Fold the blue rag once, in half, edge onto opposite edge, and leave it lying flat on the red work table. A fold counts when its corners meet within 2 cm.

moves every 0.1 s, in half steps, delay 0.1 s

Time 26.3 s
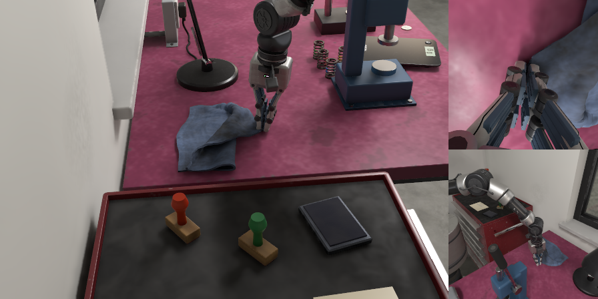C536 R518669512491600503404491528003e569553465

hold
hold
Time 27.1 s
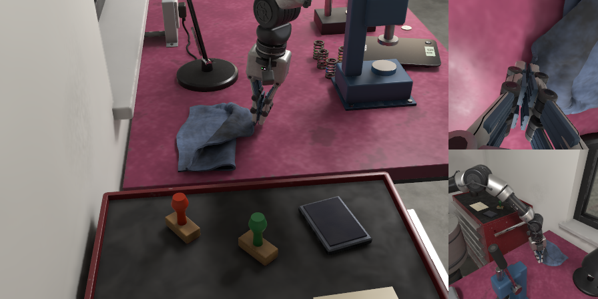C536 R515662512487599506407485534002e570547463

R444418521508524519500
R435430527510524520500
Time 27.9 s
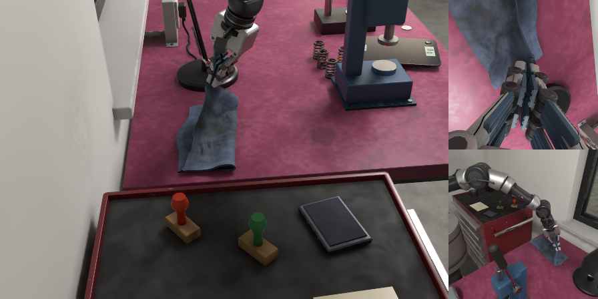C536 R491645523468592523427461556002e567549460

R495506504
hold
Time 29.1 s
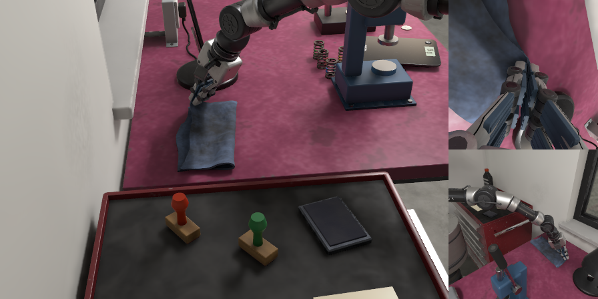C536 R480663532460586531442449563002e563574463

R498506504
hold
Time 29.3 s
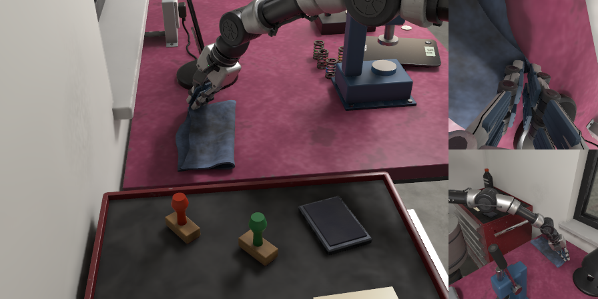C536 R479665533458585532443448564011e563577463

hold
hold
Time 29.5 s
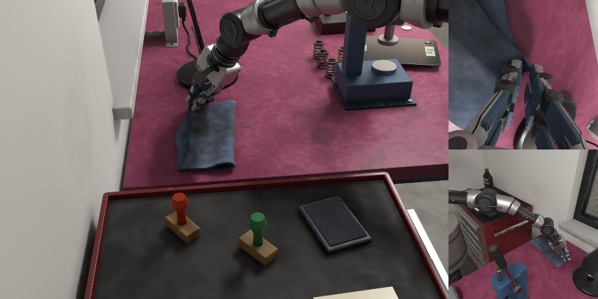C536 R479665533458585532443448564012e563577463

hold
R496488505500500500514
R493474507500500500540
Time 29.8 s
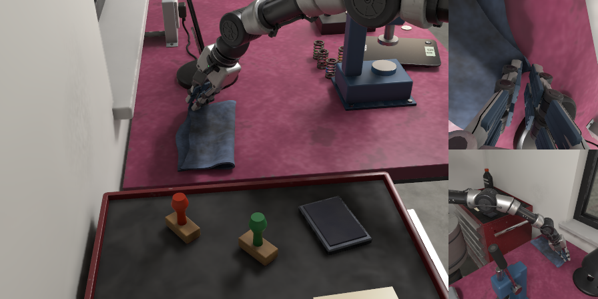C536 R479665533458585532443448564012e563577463

R497454500495500496540
R504440482487500492540
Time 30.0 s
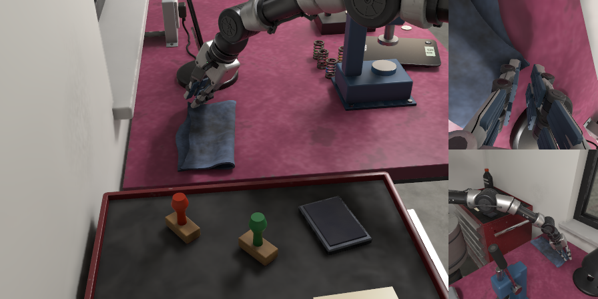C536 R479663534458585532443448564020e563577463

R512424455479500488540
R515418432474498484540
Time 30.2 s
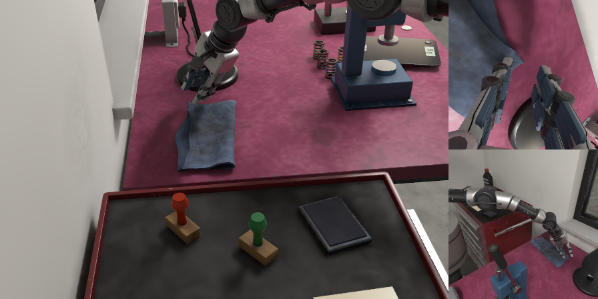C536 R479656532460587528442453566037e563574463

R515418411471498484540
R515428401470498482540
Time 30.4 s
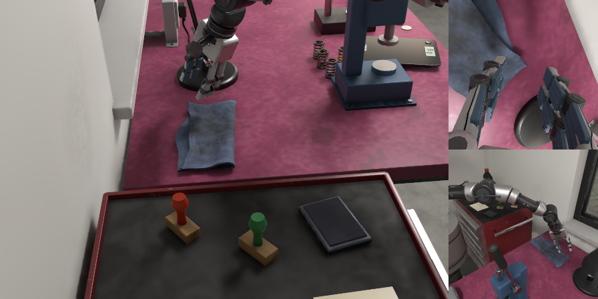C536 R481648525465591520439461570055e563566462

R514438389470498482540
R511446386470498482537
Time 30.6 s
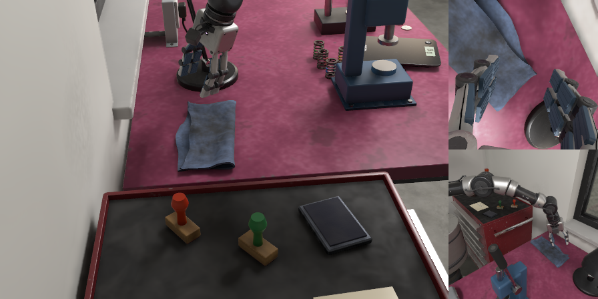C536 R482642515470595511437471572073e563558460

R512452383470498482500
R510458384471498484500
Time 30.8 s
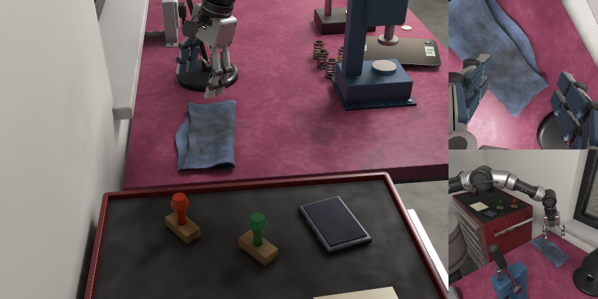C536 R483637505475597502436482574090e562552457

R509466400474498484500
R506476419479498488500
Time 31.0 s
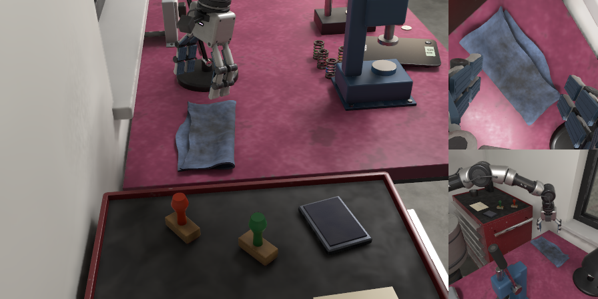C536 R484633494480598494435491575105e562547454

R503488453
R502496479
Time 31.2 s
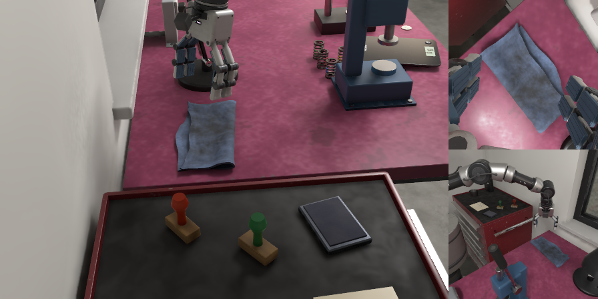C536 R485630487484598488434498575105e561546451

hold
hold
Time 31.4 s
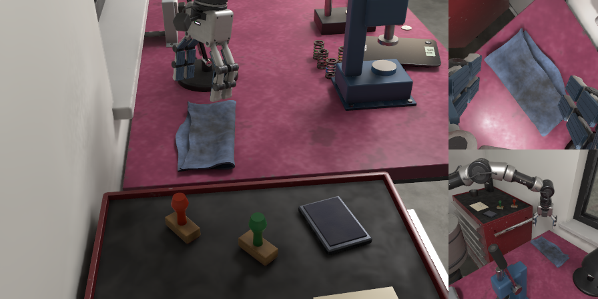C536 R485630486484598487434499575105e561545451

hold
R498494514501508502460
